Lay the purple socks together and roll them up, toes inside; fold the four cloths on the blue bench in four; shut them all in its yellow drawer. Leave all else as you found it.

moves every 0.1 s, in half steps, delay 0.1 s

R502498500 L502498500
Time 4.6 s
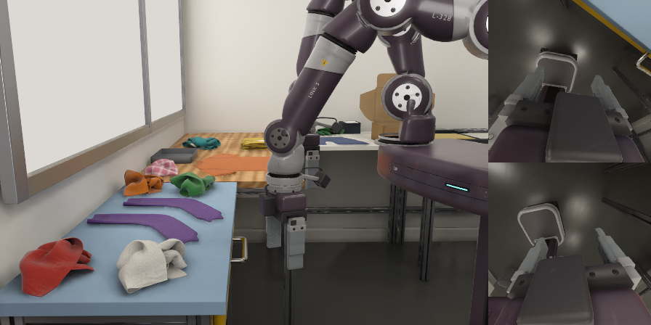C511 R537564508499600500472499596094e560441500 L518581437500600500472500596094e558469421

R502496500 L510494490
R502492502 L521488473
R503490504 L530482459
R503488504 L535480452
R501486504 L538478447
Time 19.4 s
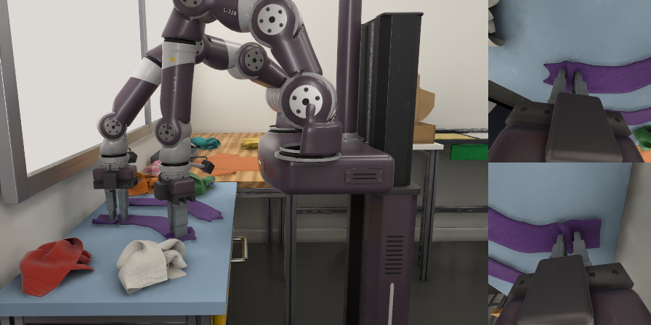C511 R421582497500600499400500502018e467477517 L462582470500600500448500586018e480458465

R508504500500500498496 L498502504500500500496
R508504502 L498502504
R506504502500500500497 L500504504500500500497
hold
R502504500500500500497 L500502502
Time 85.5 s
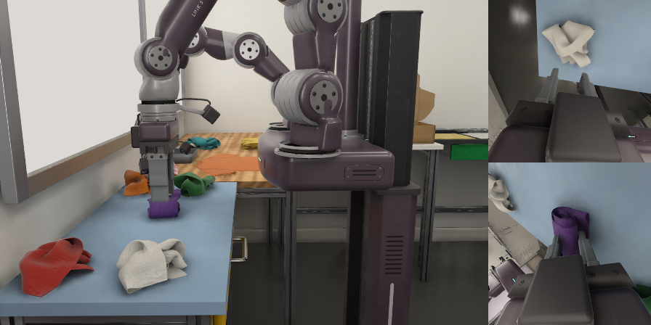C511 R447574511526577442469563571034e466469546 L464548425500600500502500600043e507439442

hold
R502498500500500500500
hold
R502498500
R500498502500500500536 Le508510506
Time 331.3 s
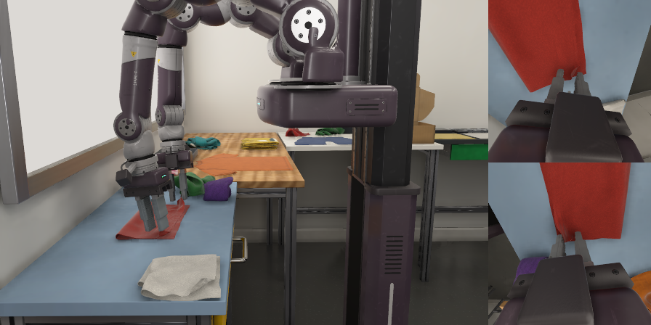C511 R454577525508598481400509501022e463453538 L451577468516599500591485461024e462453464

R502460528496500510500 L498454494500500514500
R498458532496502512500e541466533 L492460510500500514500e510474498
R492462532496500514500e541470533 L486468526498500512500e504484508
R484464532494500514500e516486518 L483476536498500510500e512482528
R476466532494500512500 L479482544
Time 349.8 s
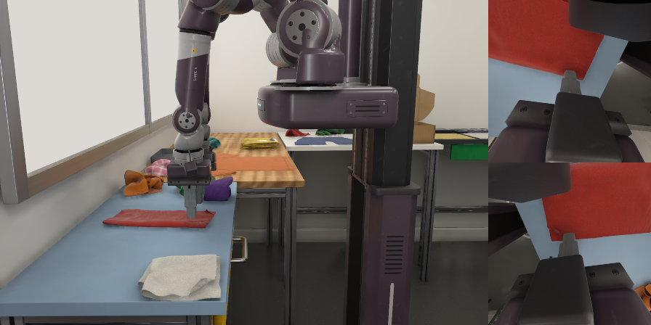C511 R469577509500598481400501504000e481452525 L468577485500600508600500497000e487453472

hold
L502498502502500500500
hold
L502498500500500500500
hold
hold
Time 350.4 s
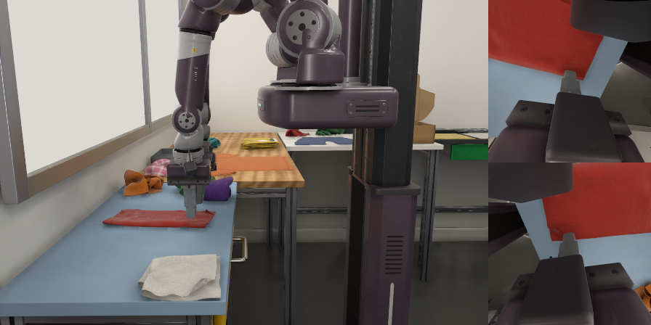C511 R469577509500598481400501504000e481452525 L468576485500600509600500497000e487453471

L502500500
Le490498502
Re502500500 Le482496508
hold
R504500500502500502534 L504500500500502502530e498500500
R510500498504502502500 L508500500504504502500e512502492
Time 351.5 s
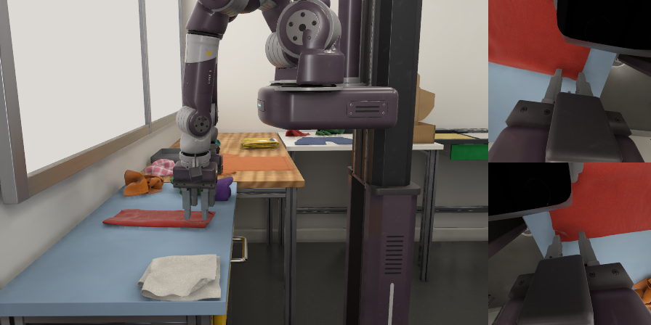C511 R474578507495599491400496509034e487452518 L473578485496599516600505492030e492454468

R514518498510504504500 L506516498502502502500
R508518500506502502500e532524504 L504516500e500510498
R506512500e502508500 L504510502e492510504
R504508500 L502506500
Re502504496
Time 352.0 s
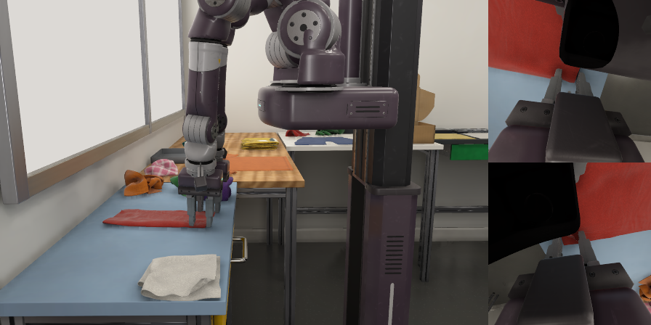C511 R476582507494600496401495511034e493457518 L474582484495598518599507490030e491458468

R502500500 L502500500
hold
hold
hold
hold
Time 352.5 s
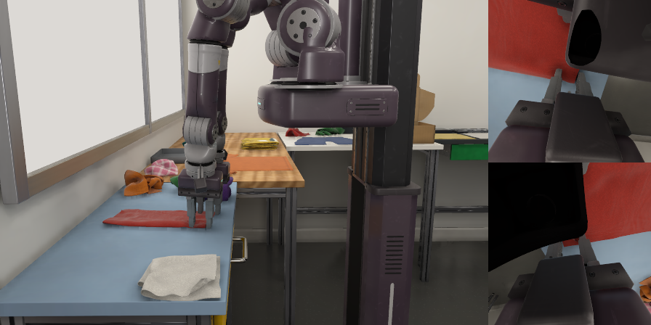C511 R476582507494600497401494511034e492457517 L474582484495598518599507490030e491458468

hold
R500500500 L500500500
R500504500 L500504502
hold
R502504502
hold
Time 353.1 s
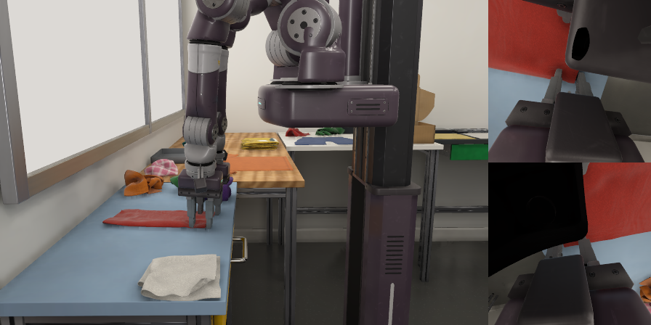C511 R476583507494600497401494511034e492457517 L474582484495598518599506490030e491458468

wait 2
R500504502500500500497 L500502502500500502497
R496504502
R494502502 L494502502500500502497
R492502502500500500497 L492502502
R492502502 L488502502502500502497
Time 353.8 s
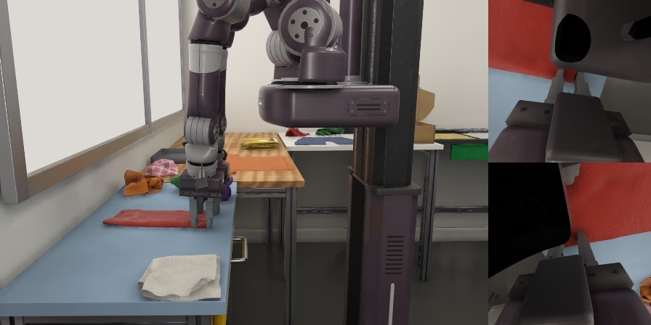C511 R476583507494600497401494511028e491457517 L474582484496598517599506490025e490458468

R492502502500500500497 L492502502
R494502500 L492502502500500502497
R494504500500500500497 L490502502
L492500500500500500497
R498502502500500500497
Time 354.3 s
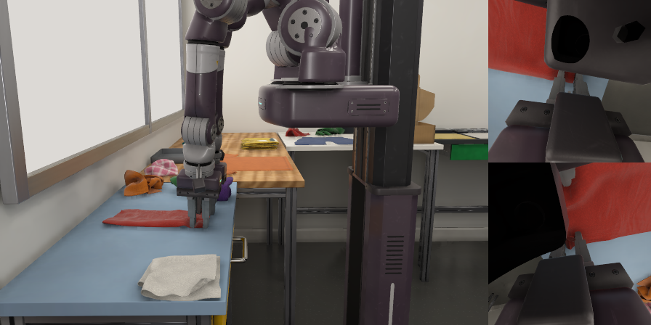C511 R474583507494600497401494511022e489457517 L473582485496598518599506490021e489458469

L498502500500500502497
R502504502500500500497
L500500500500500502497
R502504502500500500497
L500500500500500500497
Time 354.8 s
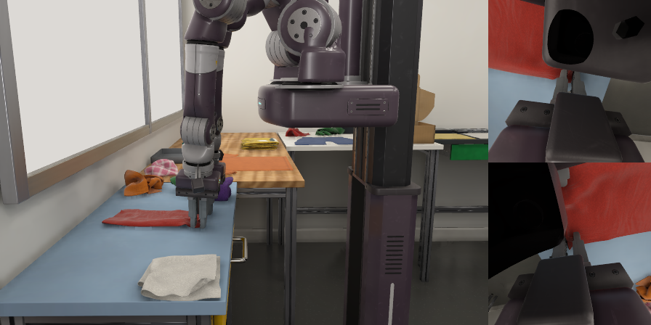C511 R473583507493600497401494511016e490457517 L472582484495598518599507490012e489458468

R504504502500500498497
hold
R504504502500500500497
hold
hold
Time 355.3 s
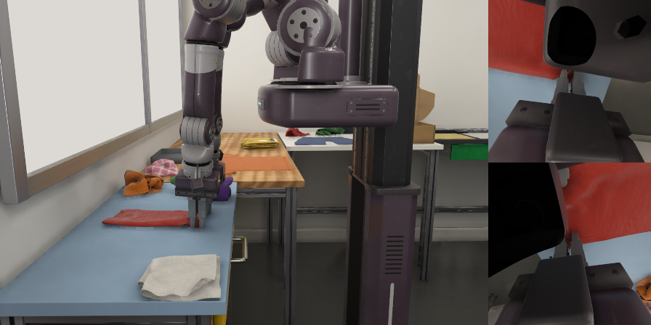C511 R473583507493600497401493511010e490458517 L472582484495598518599507490011e489458468

hold
R504504502500500498497 L500502502500500500497
R502502502500500498497
R502504502500500500497 L500502500500500500497
L500500500
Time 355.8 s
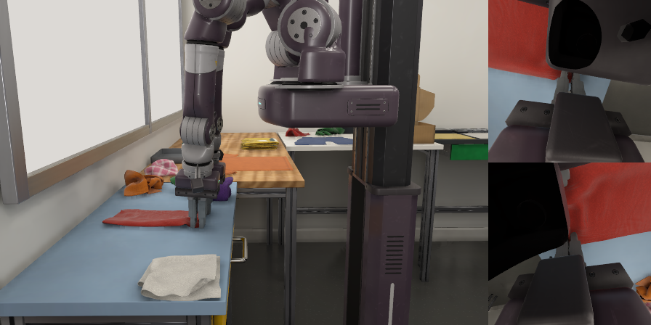C511 R473583507493600497401494511005e490457517 L472582485495598518599507490010e489458468

L500502500500500500497
R502502502500500498500
hold
R502502500500500500504
R502502500500500500500 L500502502
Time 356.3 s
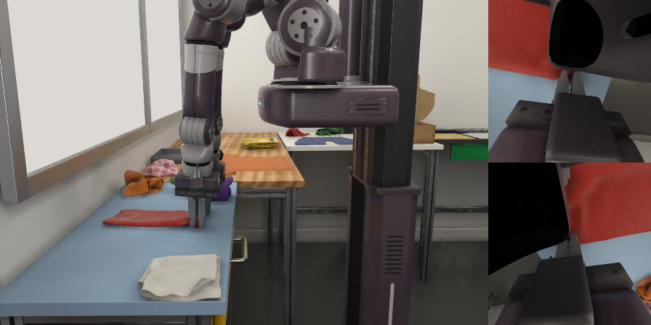C511 R473582507493600497401494511005e489457517 L472582484495598518599507490009e489458468

hold
hold
L500502500
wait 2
R498498502 L498498500
R496492502498500498500 L496492500
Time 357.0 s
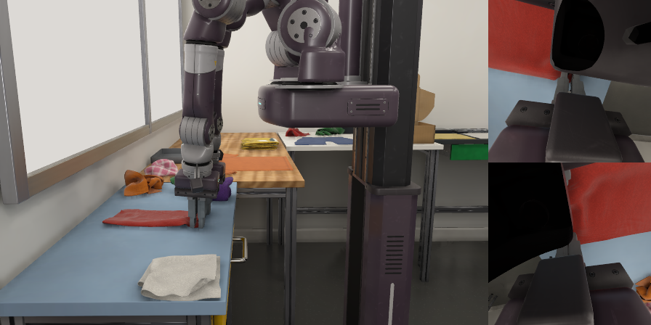C511 R473582507493600497401494511005e489457517 L472582485495598518599507490009e489458469

R494486502496500498500 L494486502500500498500
R494480500496500498500 L494482502
R494480500496502498500 L494480502498502498500
R494482502496502498500 L492480502498502498500
R496486502496500498500 L494486500498500498500
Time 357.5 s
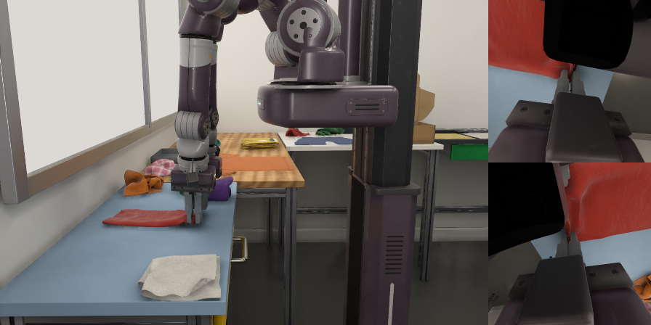C511 R471578507495600493401496512005e483452517 L470578485497599517599505489009e485453470

R498490500 L496490500
R500494500 L500494500500500498500
hold
hold
hold
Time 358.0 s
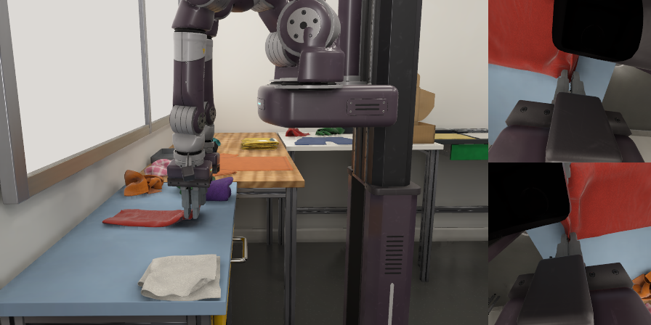C511 R470577507496600492401497511005e482451517 L469576485498599516599503489009e483452470

hold
hold
L500500502
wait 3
R494488502 L494488502e504492496
R484478502498500502500 L484476502
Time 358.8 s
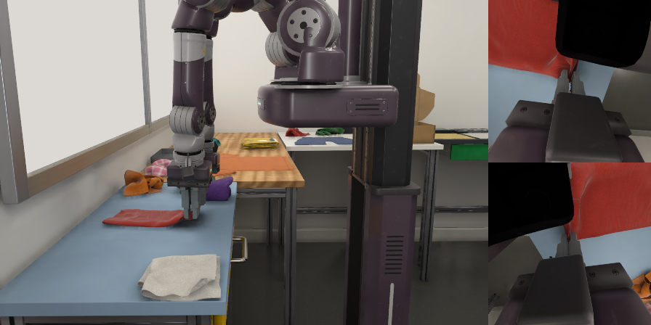C511 R470576508496600492401497511005e482451517 L468576485498599516599503489009e483452470

R476470502 L474468502
R470466502498500502500 L470466504
R468464504498500502500 L464464505
R466466505498500502500 L462466505
R464468503498500504500 L460468507498500498500
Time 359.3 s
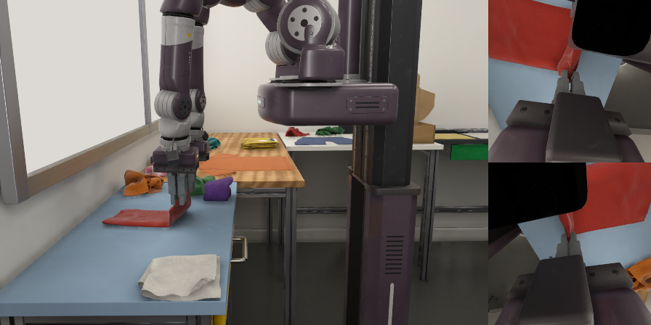C511 R462568508494599490401495511005e477443519 L460567486498599516599503489009e478444471

R460470503498500504500 L458470507
R458474505498500504500 L456476507
R456482505498500504500 L454482507
R454492505496500504500 L454490505
R452500505 L452498505500500500500
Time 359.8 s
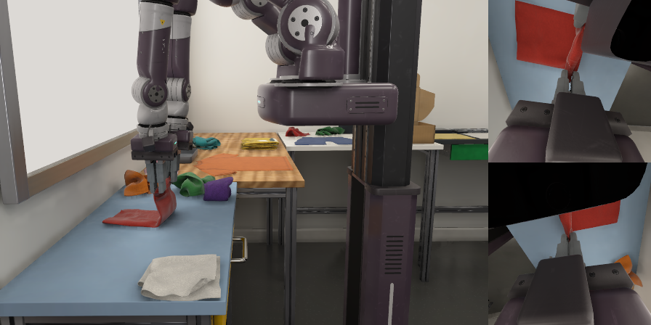C511 R449561510491599487401492511005e469437522 L447561488500599515599502489009e467438472

R454510505498500504500 L452510507
R456518505498500506500 L454520505498500500500
R458524503496500506500 L458526505
R462528503 L462528505
R462530503498500504500 L464532505
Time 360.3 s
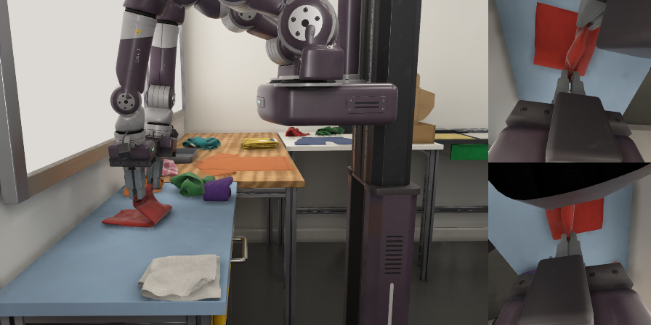C511 R438568511488598485401490511005e462444525 L434567489501599514599501489009e461446472

R466530503498500504500 L466534505
R474524500 L472526504
R482516500 L482516502
R492508500 L492508500
hold
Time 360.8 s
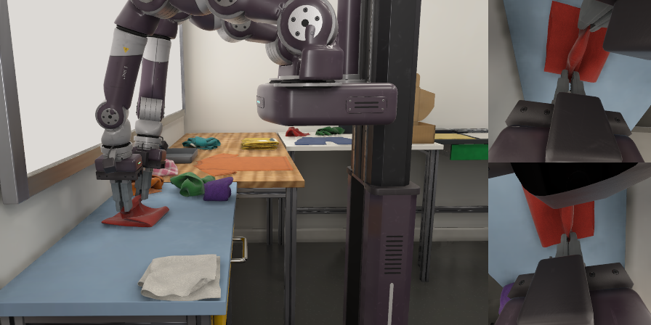C511 R431574511487598484401488511005e459451526 L428574490501599514599501489009e458455473

L502498500500500500500
hold
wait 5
R504498502
hold
R504498500
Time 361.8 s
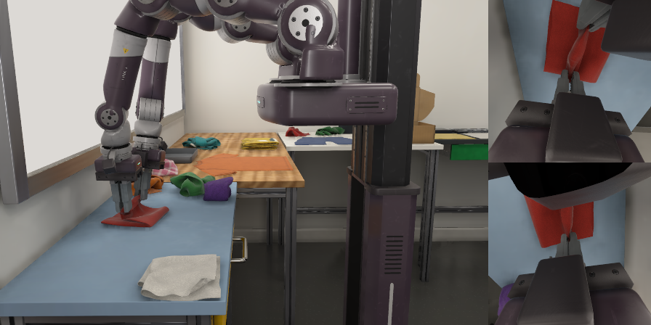C511 R431574512486598484401488511005e459451526 L428574490501599514599501489009e458455473

hold
R502502500498500502500 L500500500
R498506502 L494504502
R492510502 L488510504
R488514502500500502500 L486514504
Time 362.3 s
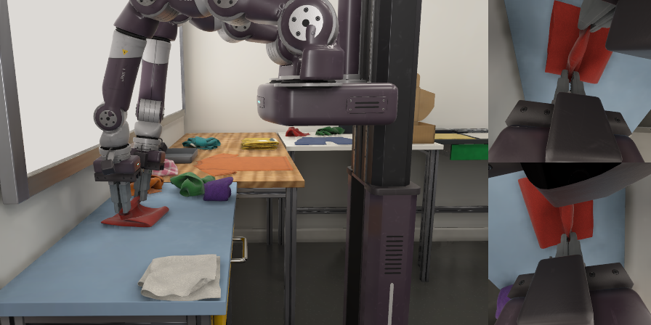C511 R430575512486598483401488511005e459452527 L426575490501599514599500489009e457457473

R484518504 L482516504500502500500
R482518504498500504500 L482518504
R486514502 L482516504500500500497
R490510502 L488510504
L494504502
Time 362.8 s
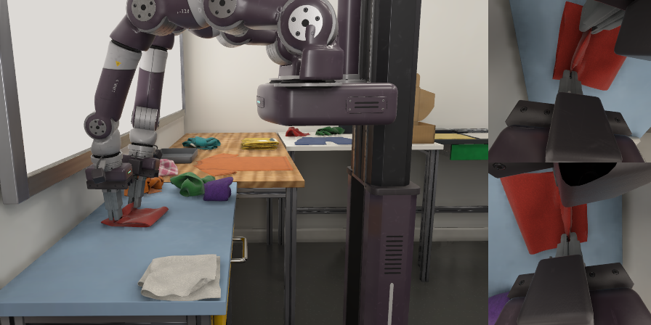C511 R426580512484597483402486511005e457458528 L421579491502599514599500489002e456463473

R500500500 L500502500500500502504
R502500500
hold
hold
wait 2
R504500500500500500527 L502500500498500500529
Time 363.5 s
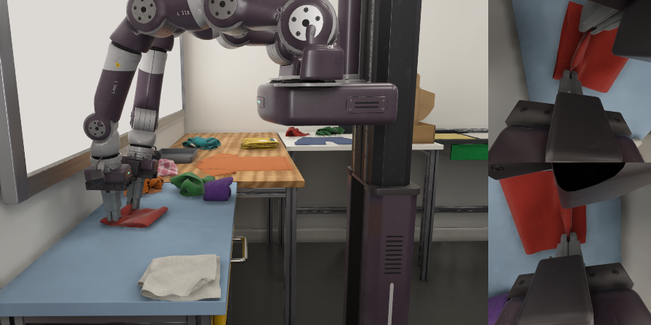C511 R425580512484597483402486511005e457458528 L421580491501599514599500489003e456464473

hold
hold
R502498500
hold
hold
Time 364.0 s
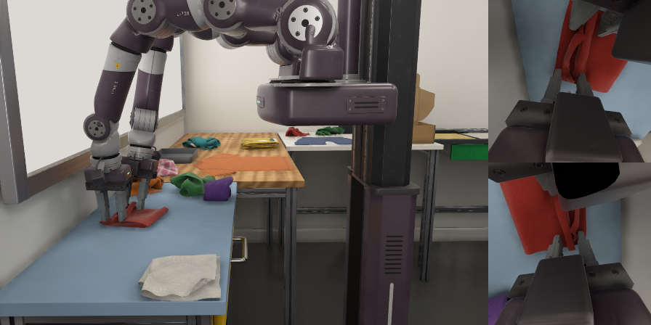C511 R425580512484597483402486511032e457458528 L421580491501599513599500489032e456464473

R502492502 L502494500
R500478508 L500486498
R500462514 L498478494
R504450522 L500472492
R510450532 L500468490
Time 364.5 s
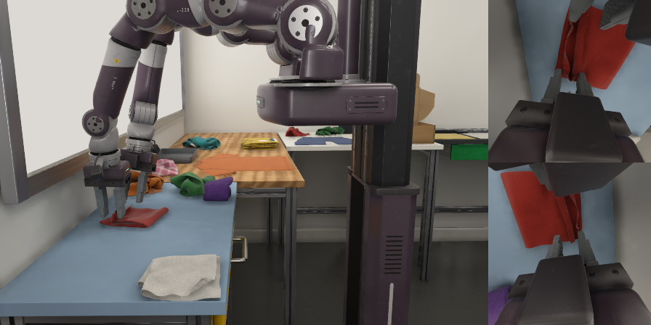C511 R425573515484597483402486511032e458451530 L420576490501599513599500489032e456460472

R519454538500504498500 L502468488
R525460540498506498500 L504468490
R529464542496510498500 L510470492
R533466546496510498500 L516474492496500500500
R533468546498510498500 L522476494492500500500
